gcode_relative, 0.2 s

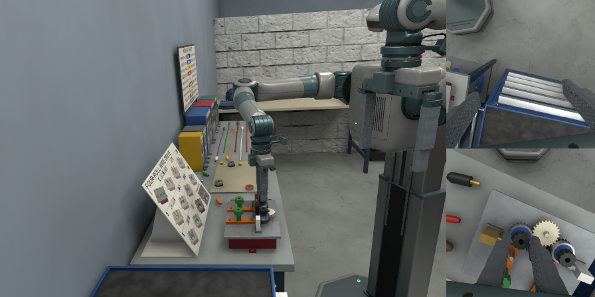R 568 1 134, 0 0 -100, 12 99 0, 30. L 510 492 449, 0 0 -100, 0 100 0, 128. Base. Camera 994 969 684, -27 -91 -33, -95 30 -5

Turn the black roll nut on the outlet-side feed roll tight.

T1 G91 G1 X-0.4 Y-0.1 Z-2.4 A0.0 B0.1 C16.1 S30.2
